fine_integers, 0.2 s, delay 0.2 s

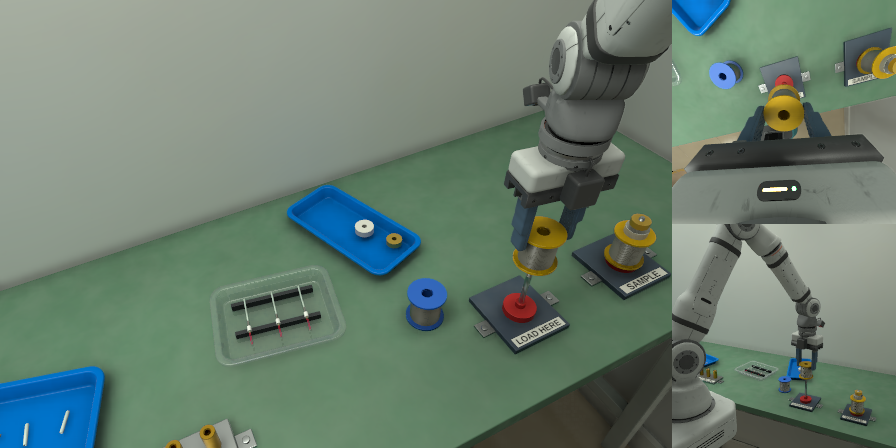R 488 -146 165, 0 0 -100, 0 -100 0, 53. Base. Camera 113 195 608, 72 -16 -68, -26 -96 -5
48778,-14647,16478,-31396,-14,-10,5336,0,0,0

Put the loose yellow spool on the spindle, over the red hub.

48771,-14619,15083,-31396,-6,-15,4735,22,0,0
